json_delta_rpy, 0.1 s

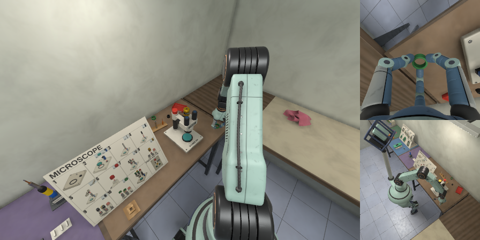R 291 -448 869, 2 -5 -100, 88 48 -1, 28, tips 0 -22 146, 19 11 146, -20 11 146. Base. Camera 29 153 1543, 50 -49 -72, -70 -71 0

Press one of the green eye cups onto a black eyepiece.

{"arm": {"position": {"x": 5.3, "y": 9.7, "z": 20.1}, "rotation": {"roll": -2.9, "pitch": -1.1, "yaw": 1.8}, "grip": 0.10}}
